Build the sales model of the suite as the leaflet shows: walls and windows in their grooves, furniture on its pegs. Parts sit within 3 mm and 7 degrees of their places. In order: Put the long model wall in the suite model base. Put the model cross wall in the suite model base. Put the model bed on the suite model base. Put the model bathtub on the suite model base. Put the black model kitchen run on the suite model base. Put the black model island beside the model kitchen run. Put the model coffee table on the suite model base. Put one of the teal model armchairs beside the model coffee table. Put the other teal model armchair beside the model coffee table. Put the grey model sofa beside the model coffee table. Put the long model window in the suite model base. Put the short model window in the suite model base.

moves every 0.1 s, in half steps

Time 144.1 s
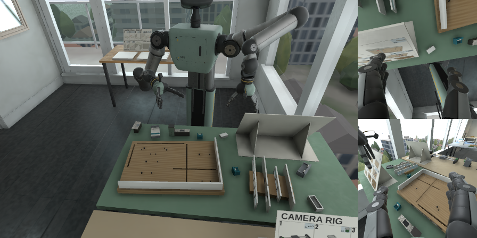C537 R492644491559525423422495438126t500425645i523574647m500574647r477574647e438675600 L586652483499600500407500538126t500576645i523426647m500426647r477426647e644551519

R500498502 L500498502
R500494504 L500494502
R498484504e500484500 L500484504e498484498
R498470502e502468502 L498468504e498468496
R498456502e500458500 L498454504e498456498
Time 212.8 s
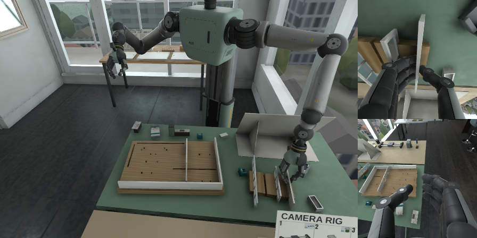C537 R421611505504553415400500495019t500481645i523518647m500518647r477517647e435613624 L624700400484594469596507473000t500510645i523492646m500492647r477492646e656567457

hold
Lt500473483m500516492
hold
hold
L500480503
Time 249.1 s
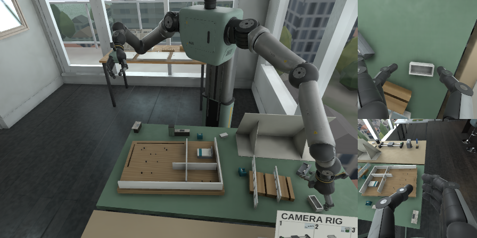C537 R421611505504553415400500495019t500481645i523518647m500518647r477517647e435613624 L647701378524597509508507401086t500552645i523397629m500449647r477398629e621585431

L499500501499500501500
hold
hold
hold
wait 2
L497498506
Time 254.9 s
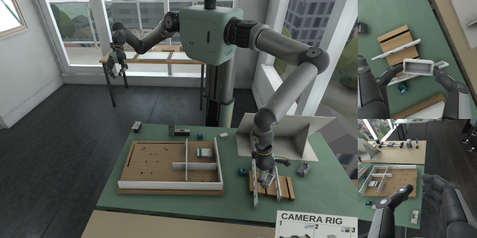C537 R421611505504553415400500495019t500481645i523518647m500518647r477517647e435613624 L592682389524597489437507423058t500540645i523397628m500465646r477396628e626571431

L414492524501536501500
L415494525501536501500
L412496525501538501500
L415498523500536500500
L414500524500538500500
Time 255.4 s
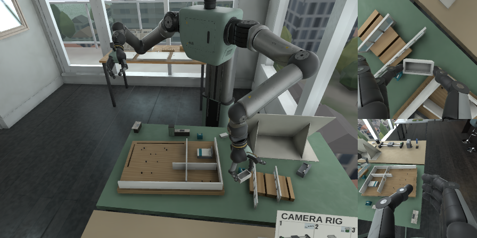C537 R421611505504553415400500495019t500481645i523518647m500518647r477517647e435613624 L568681395518597482414507450058t500540645i523397628m500465646r477396628e614572426

L415502525501538501500e441502483
L415504523501536501500e437502484
L412508522500536500500e433506485
L414512524500536500500e433510488
L418516523501536501500e434512492
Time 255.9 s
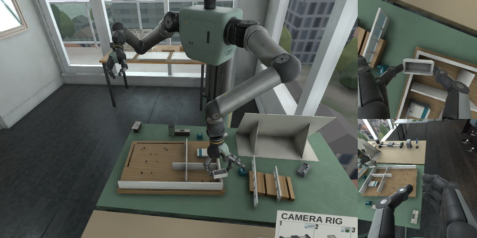C537 R420611505504553415400500495019t500481645i523518647m500518647r477517647e435613624 L542684402511597477401508486058t500540645i523397628m500465646r477396628e597573422

L428522519501532501500e442514496
L445530517499526501500e448518499
L468536513499516501500
L486532505
L499526501500502500500
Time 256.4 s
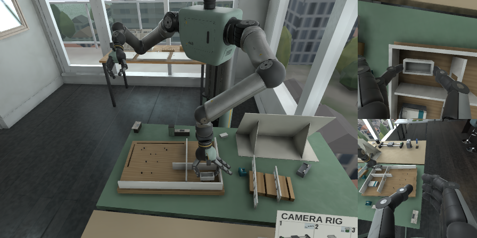C537 R420611505504553415400500495019t500481645i523518647m500518647r477517647e435613624 L531692405507597476400508503058t500540645i523397628m500465646r477396628e586578421

L501520501
L503514500
L504508502
L503504503
L501502501
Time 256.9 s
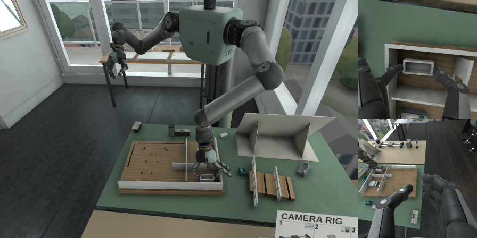C537 R420611505504553415400500495019t500481645i523518647m500518647r477517647e435613624 L531696405507597476400508503058t500540645i523397628m500465646r477396628e585580422

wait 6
L503500500
hold
hold
L503498500
hold
hold
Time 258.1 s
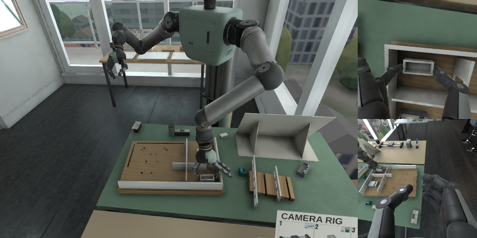C537 R420611505504553415400500495019t500481645i523518647m500518647r477517647e435613624 L531696405507597476400508503058t500540645i523397628m500465646r477396628e585580422

L501500504497502503500
L501504507494504505500
L503508506496504504500
L501510501
L501510501
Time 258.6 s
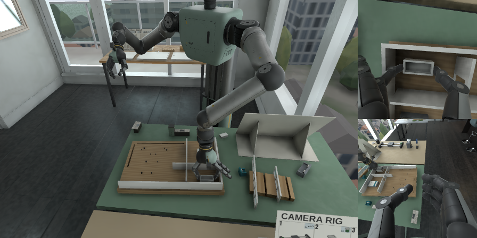C537 R421611505504553415400500495019t500481645i523518647m500518647r477517647e435613624 L531697405504596473400505505058t500540645i523397628m500465646r477396628e586581422

L501510501
L504510502
L504508502
hold
hold
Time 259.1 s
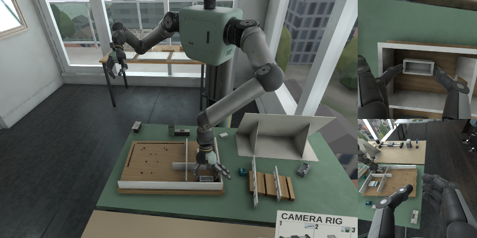C537 R420611506504553415400500495019t500481645i523518647m500518647r477517647e435613624 L530699406503596473400505505058t500540645i523397628m500464646r477396628e586582422

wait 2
Lt500491499m500513498
Lt500501500i500499500m500501500
Lm500499500
hold
Lt500501500i500501501m500499500
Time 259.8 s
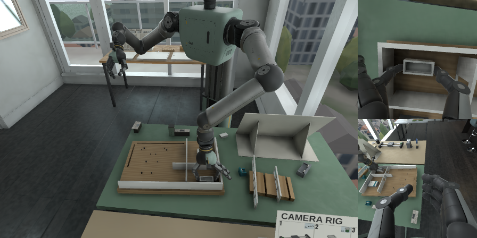C537 R420611505504553415400500495019t500481645i523518647m500518647r477517647e435613624 L530700406503596473400505505062t500543645i523397628m500463646r477396628e586582422

Li500499500m500499500
Lt500504500m500495500
Lt500505500i500501501m500494500
Lt500504500m500493500r500501501
Lt500501500m500492500
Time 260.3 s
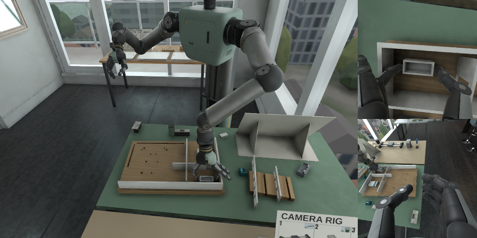C537 R420611505504553415400500495019t500481645i523518647m500518647r477517647e435613624 L530700406503596473400505505069t500547645i523398630m500460647r477397629e585582422

Lt500499500m500492500
Lm500492500
Lm500492500
Lt500499500
Lm500492499
L504496502
L506490500m500492499
L506482500
L506472500
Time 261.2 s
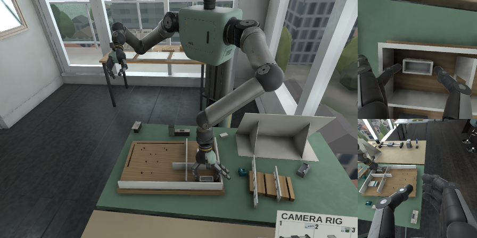C537 R420611505504553415400500495019t500481645i523518647m500518647r477517647e435613624 L530698406503596473400505505071t500546645i523399630m500457647r477397629e586581422

L506458500
L504456502
L499462501m500501500
L500474500m500505500
hold
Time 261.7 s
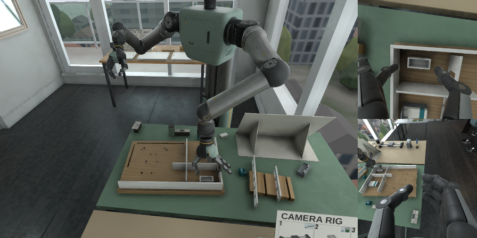C537 R421611505504553415400500495019t500481645i523518647m500518647r477517647e435613624 L531689406503596473400505505076t500546645i523399630m500452646r477397629e589577421

Lm500504500
hold
L501498501
L498496510503500500500t500497500m500503500
L490490522507500499500t500496500m500505500
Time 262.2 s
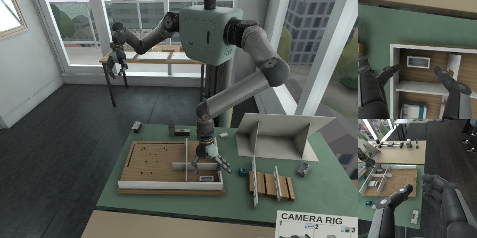C537 R421611505504553415400500495019t500481645i523518647m500518647r477517647e435613624 L530688407504597474400505505070t500545645i523399630m500457646r477397629e589576421

L480486540513498499500t500496500m500505500
L472484555520498501500t500495500m500505500
L464482570525498501500t500498500m500503500
L460484582527498500500t500493499i500501500m500511499r500502501e460498501
L457484587530498500500t500498500i500499499m500501500r500500499e460496501
